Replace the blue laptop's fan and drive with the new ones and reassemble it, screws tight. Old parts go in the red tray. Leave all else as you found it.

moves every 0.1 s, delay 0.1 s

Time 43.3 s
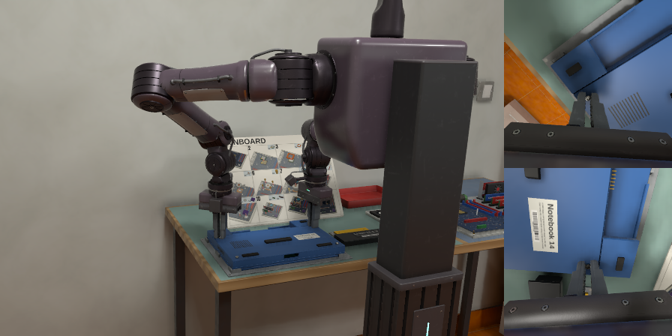C514 R549635614500600500439500579008e610530636 L481635586500600500598500482007e447526533

R501499499500449500500 L501500500500449500500
R501499499500449500500e489483499 L501500500500449500500e501503502
R501499499500450500500 L501500500500449500500
R501499499500449500500 L500500500500449500500
R501499499500449500500 L500500500500449500500
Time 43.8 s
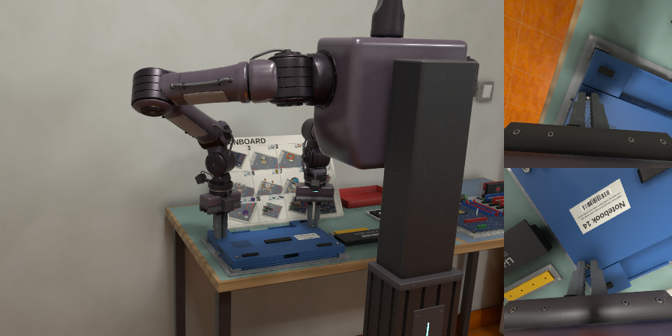C514 R549635614500600500400500494008e605521635 L481635586500600500570500572007e448528531

R502499499500449500500e496495499 L500500500500449501500
R502499499499449500500e502502501 L500500500500449501500
R502499499499449500500e500500500 L500500500500449500500
R502499499500449500500e501500501 L500500500500449500500
R502499499500449500500e500501500 L500500499500449501500
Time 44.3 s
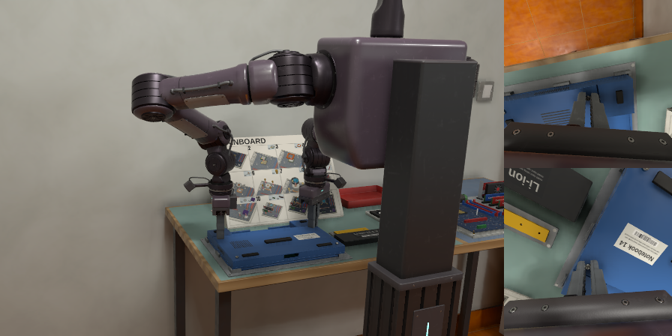C514 R549635614500600500450500413008e603518635 L481635586501600500479500598007e448531530

R502499499500450500500e500500500 L500500499500449501500
R502499499500450500500e500501500 L500500499500449500500e501503501
R502499499500449500500e500501500 L500500499500449500500
R502499499500449500500e500501500 L500500499499448500500
R502499500500449500500e500501500 L500500499499449500500
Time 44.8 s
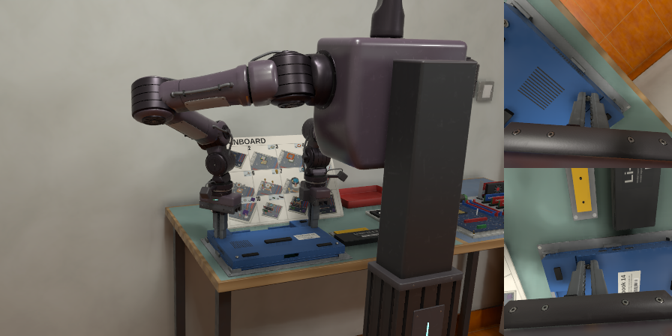C514 R549635614500600500544500410008e603518635 L481635586500600500407500537007e448532529

R502499500500449499500e497500499 L501500499500449500500
R502499500500449499500e499500500 L501499499500449501500
R502499500500453500510 L501499499500453500510
R502499500500472500506 L501499499500471500507
R502499500500491500500
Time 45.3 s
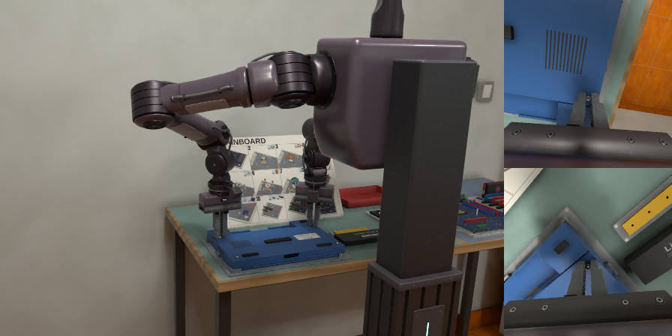C514 R549635614500600500598500480008e602517635 L480635586500600500414500449007e448534527

hold
R501499499500504500500 L501499499500504500500
R500500499500522500500 L501500500500522500500
R500500500500541500500 L501500500500542500500
R501500500500550500500 L501499500500550500500e500495506
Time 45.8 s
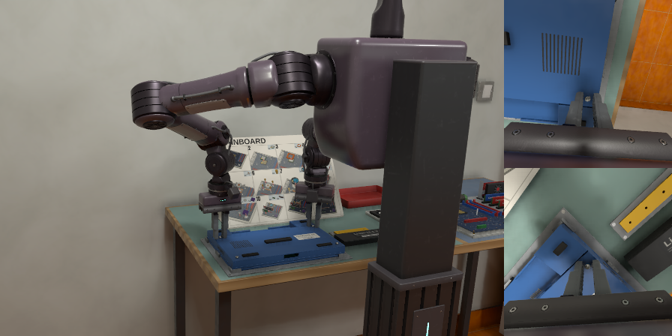C514 R549635614500600499592500461014e603517635 L480635586500600500405500468014e448535527

R502499499501551500500 L502498499500551501500
R502499499501551500500 L502499499500551500500
R501500499500550500500 L501500499500550500500
R500500500500550500500 L501499500501550500500
R501500500500551500500 L501499500500551500500e500495506
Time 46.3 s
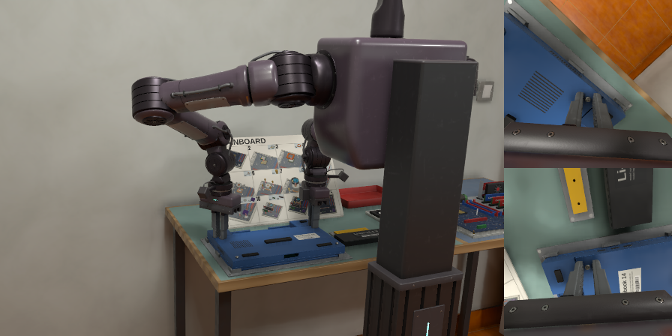C514 R549635614500600500509500400014e610529636 L480635586500600500426500568014e448532529

R501500499500551500500 L501499499500551500500
R501499499500550500500 L501499500500551500500
R501499499501551500500 L501499499500551500500
R502500500501551500500 L501499499500550500500
R501500500500550500500 L501499499501550500500e501496505
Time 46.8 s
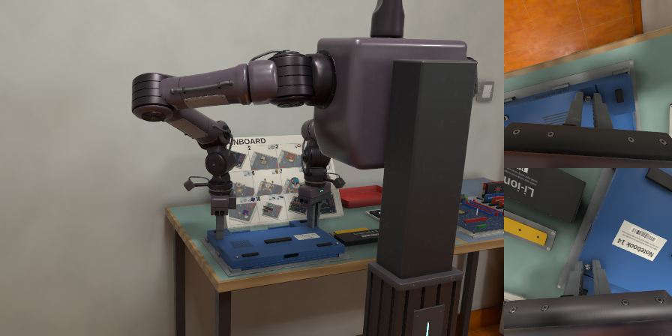C514 R549635614500600500422500437014e614537635 L480635586500600499515501599014e448530530

R501499499500550500500e501505499 L501499500501551500500
R502499499500551500500e499500500 L501499499500551500500
R500499499500551500500e498498500 L501499499500550500500
R501500499500550500500e498499500 L501499499500550500500
R501500499500550500500e499503499 L501499500501551500500
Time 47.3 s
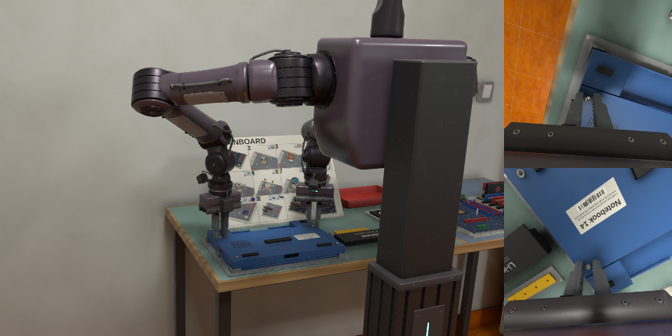C514 R549635614500600500402500519014e614538635 L480635586501600500586500552014e448528532

R502500499500551500500e500500500 L501499499500551500500
R501499500500551500500e499499500 L501499500500550500500
R501499500500551500500e498499500 L501499500500551500500
R501500499500551500500 L501499499501551500500
R501499499500551500500e498499500 L501499499501551500500
